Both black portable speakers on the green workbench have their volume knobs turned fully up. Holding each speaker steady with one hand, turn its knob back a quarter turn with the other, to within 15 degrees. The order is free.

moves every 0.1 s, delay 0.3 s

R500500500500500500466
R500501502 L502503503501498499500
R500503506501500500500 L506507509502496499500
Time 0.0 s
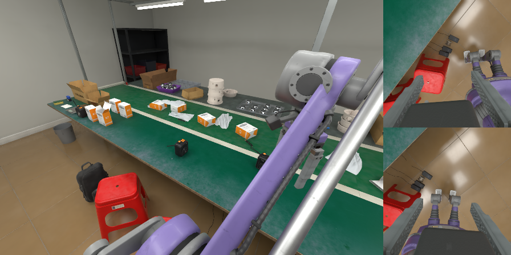C531 R611587252500600500517500401080e541573207 L564581330500600500517500401080e497560271

R500505514503500500500 L512514518503492498500
R500508521504500499500 L519521527505487496500
R500510526505500499500 L523526533507484495500
R500511528506500499500 L524528535508483495500
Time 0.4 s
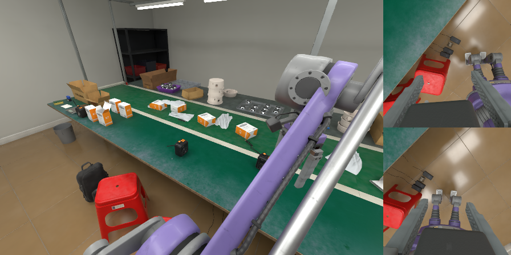C531 R611588254500600501517501401056e540573207 L566583332501600502521502402080e497560271

R500511527506500499500 L524529536508483495500
R500511528506500499500 L524528536507483495500
R500510528506500499500 L524528536507483494500
R501511528506500499500 L524528536508483494500
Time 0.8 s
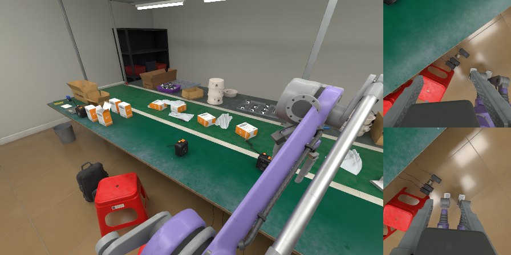C531 R611592265502600509517508402046e538572207 L576594346506599513544509410080e499561273

R500511527506500500500 L524528536508483495500
R500510527505500500500 L524528536508483495500
R500510528505500499500 L524528536507483495500
R500511528506500499500 L523527535507482494500
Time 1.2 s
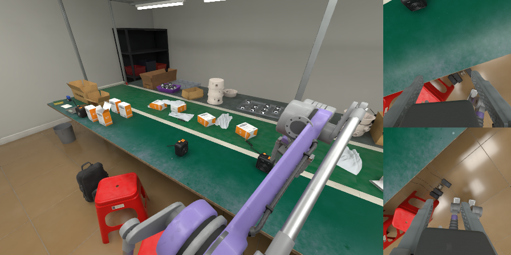C531 R611597277503599517517516403046e537571208 L586606362509596525566513426080e503562278

R500511527506500499500 L522527535508482494500
R500510527506500499500 L522527535508483495500
R500510528506500499500 L523528536507483495500
R501511528506500499500 L523528536507483495500
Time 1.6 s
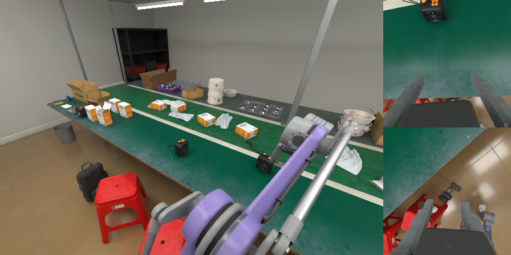C531 R611601288504597525517524404046e537572209 L596618377508592537584514447080e511565285

R500511527505500499500 L523527535508483495500
R500510527505500499500 L522527535508483495500
R500510527506500500500 L522528535508483494500
R500510527506500500500 L522528535508483494500
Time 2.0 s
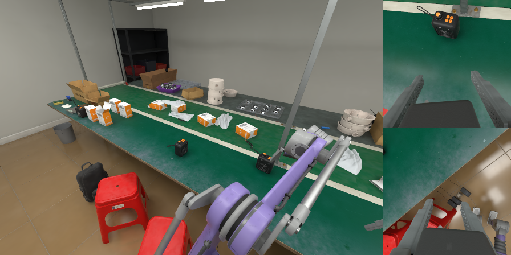C531 R611606300505594533518531407046e537573211 L606630392504587549595512471080e522571294

R500510527506500499500 L522527534507483495500
R500510526505500499500 L521526533507483495500
R500509522504500499500 L517522528506486496500
R500506515503500500500 L512515520504491497500
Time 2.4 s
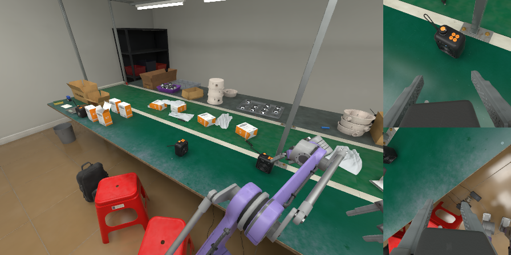C531 R611610312506591540518539409046e538575214 L615642407497581559600506497080e534584304

R500502508502500500500 L506508510503495498500
R500500503
L500500500
hold
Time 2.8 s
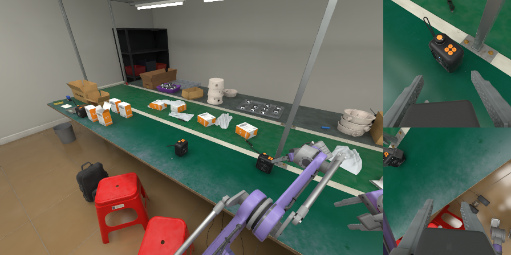C531 R611613320507589545518543412046e539576217 L622651417490577563599501515080e545603314

hold
L500502503501500500500
L501505506504500501500
L501511512508501502500
L502517518513501502500
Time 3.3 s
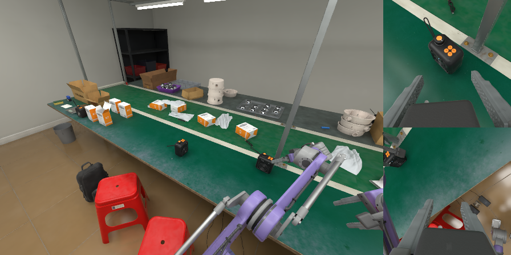C531 R611613320507589545518543412046e539577218 L622651418490576564599500516080e546604315

L502524521515501502500
L501530522514501502500
L499535522512501502500
L498538522511500502500
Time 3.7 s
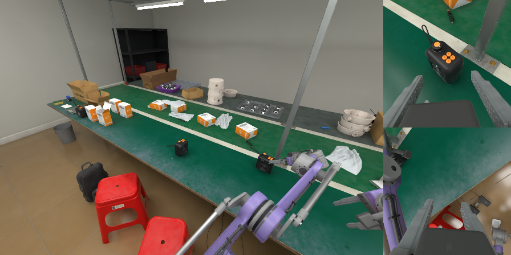C531 R611613320507589545518543412046e539577218 L623657424489566574599500515080e547605315

L497536520509500501500
L497531517506500501500
L497521515504500501500
L497512514
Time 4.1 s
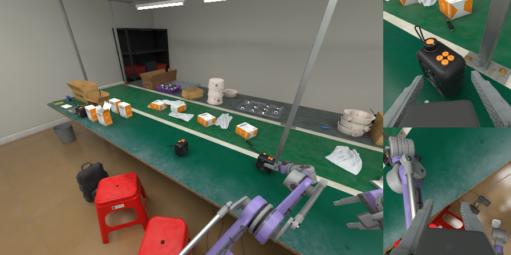C531 R611613320507589545518543412046e539577218 L622670432488553584599500515080e550614317

L497505512501500500500
L498503509
L496501504
L493500497
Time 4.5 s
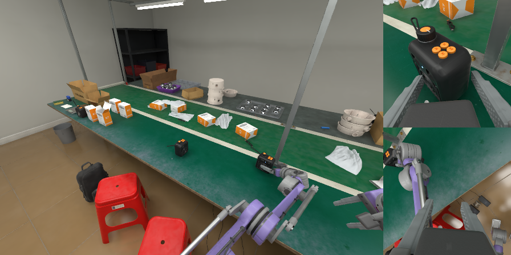C531 R611613320507589545518543412046e539577218 L621679440487547587599500515080e551623321

L490500493
L488500492
L490500498
L495500506
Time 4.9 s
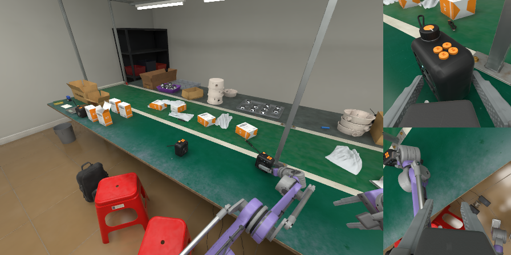C531 R611613320507589545518543412046e539577218 L619680440487547587599500514080e550622322

L498500515
L500500522
L499500521
L499500516500500500460
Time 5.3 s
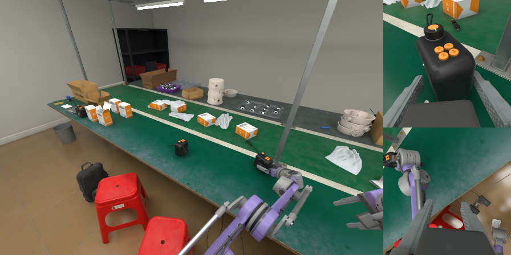C531 R611613320507589545518543412046e539577218 L616680441487547587599500514080e549618321

L500500509500500500460
L500500505500500500460
L501500502500501500460
L501500501501501500490
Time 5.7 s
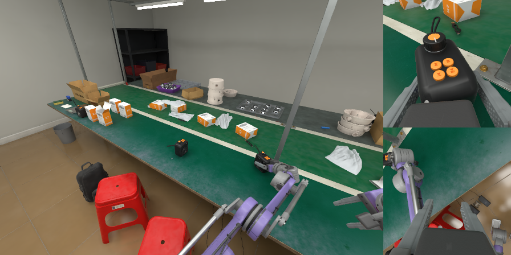C531 R611613320507589545518543412046e539577218 L615680448487547587599500515080e549626325

L500500500501500500490
L500500500500500500490
L500500500500500500490
hold
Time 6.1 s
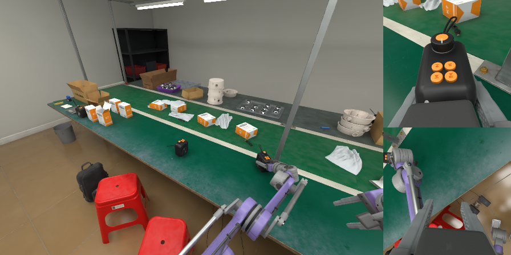C531 R611613320507589545518543412046e539577218 L615680449487547587599500515060e549627326

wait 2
R500501502501500500500 L500496500
R500502506 L500490499
R500504510502500499500 L498483496501501500500
R499505514503500499500 L495478491502502500500
R499506516504501500500 L489478479505505501500
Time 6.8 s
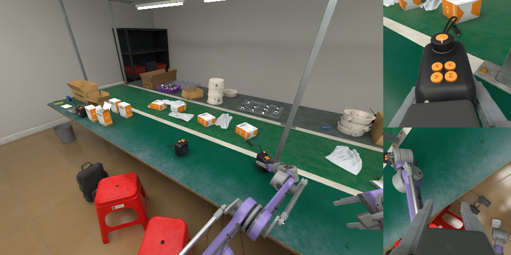C531 R611613320507589545518544412046e539577218 L615680449487547587599500515060e549627326

R500507517504501500500 L484481468508508502500
R500507517504500499500 L480484459511510502500
R500506517504500499500 L479484454512511502500
R500506517503500499500 L482484450512511503500
